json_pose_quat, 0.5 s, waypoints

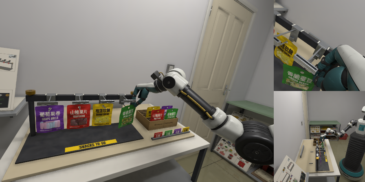R 673 -390 1027, 31 12 -94, 86 -46 23, 0, tips 15 40 124, 23 52 126, 7 52 125, -10 43 56, -22 42 51. Base. Camera 497 151 1230, 30 -92 -24, -93 -34 14
{"arm": {"position": [0.673, -0.390, 1.027], "rotation": [0.031, 0.839, 0.517, 0.167], "gripper": 0.000, "thumb": [0.015, 0.040, 0.124], "index": [0.023, 0.052, 0.126], "middle": [0.007, 0.052, 0.125], "ring": [-0.010, 0.043, 0.056], "little": [-0.022, 0.042, 0.051]}, "base": [0.000, 0.000, 0.000]}

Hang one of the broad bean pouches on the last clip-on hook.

{"arm": {"position": [0.678, -0.392, 1.027], "rotation": [0.032, 0.840, 0.515, 0.166], "thumb": [0.017, 0.055, 0.118], "index": [0.021, 0.043, 0.122], "middle": [0.006, 0.045, 0.121], "ring": [-0.010, 0.043, 0.055], "little": [-0.021, 0.041, 0.051]}, "base": [0.001, 0.000, 0.000]}
